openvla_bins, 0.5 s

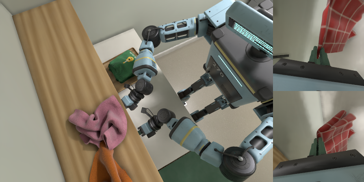R -100 122 830, -67 68 30, 43 3 90, 3. L -16 236 792, -76 55 36, 43 1 90, 11. Base. Camera 1044, 0 -35 -94

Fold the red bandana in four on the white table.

125 130 127 127 126 129 0 124 130 127 126 125 129 16 128 128 128
